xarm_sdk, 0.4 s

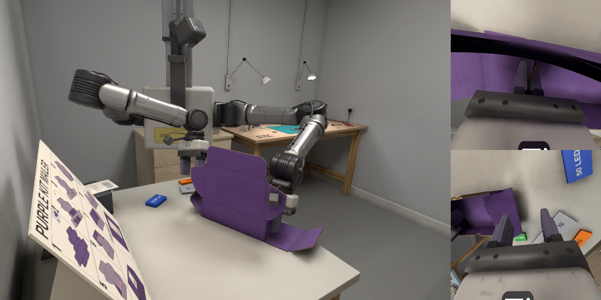R 407 69 110, 37 -4 -93, -61 -76 -21, 50. L 599 300 20, 24 -19 -95, -62 -79 0, 3. Base. Camera 1232 89 437, -95 10 -29, 9 99 4
right.set_servo_cartesian([406.9, 68.7, 110.5, -167.0, -17.7, -42.6])
right.set_gripper_position(456)
left.set_servo_cartesian([598.9, 299.7, 20.2, 179.9, -17.8, -38.2])
left.set_gripper_position(23)
base.move(0.0, 0.0, 0.0)

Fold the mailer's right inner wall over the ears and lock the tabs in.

right.set_servo_cartesian([410.7, 73.6, 98.5, -164.7, -17.7, -43.3])
left.set_servo_cartesian([595.0, 299.2, 11.2, 179.5, -18.1, -37.8])
left.set_gripper_position(1)
base.move(-0.1, 0.1, 0.0)
